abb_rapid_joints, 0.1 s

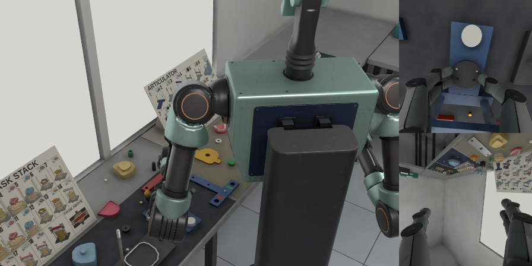R joints -30 9 138 0 -32 -89, 474 -245 1134, 97 4 -25, -7 99 -12, 126, tips 0 -75 146, 12 74 147, -12 74 147. L joints -23 13 112 12 -87 -35, 291 291 844, 1 0 -100, -77 64 -1, 47, tips 0 32 145, 12 -31 147, -12 -31 147. Torso joints 867. Base. Camera -869 295 2019, 80 -6 -59, -8 -100 0
T_ROB_R: MoveAbsJ [-29.9,8.6,137.6,-0.4,-31.7,-89.1], vmax, fine, tool0;
T_ROB_R: g_MoveTo 126.1;
T_ROB_R: Set_thumb [0.0,-74.9,145.6];
T_ROB_R: Set_index [11.5,73.6,146.7];
T_ROB_R: Set_middle [-11.5,73.6,146.7];
T_ROB_L: MoveAbsJ [-23.3,13.3,111.8,12.2,-87.3,-34.9], vmax, fine, tool0;
T_ROB_L: g_MoveTo 46.5;
T_ROB_L: Set_thumb [0.0,32.4,145.4];
T_ROB_L: Set_index [11.5,-31.2,146.6];
T_ROB_L: Set_middle [-11.5,-31.3,146.8];
Set_torso [867.3];
Set_base [0.0,0.0,0.0];

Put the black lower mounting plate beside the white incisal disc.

T_ROB_L: g_MoveTo 50.3;
T_ROB_L: Set_thumb [0.0,34.7,145.2];
T_ROB_L: Set_index [11.5,-33.4,146.6];
T_ROB_L: Set_middle [-11.5,-32.5,146.9];
Set_base [0.0,-0.1,0.0];
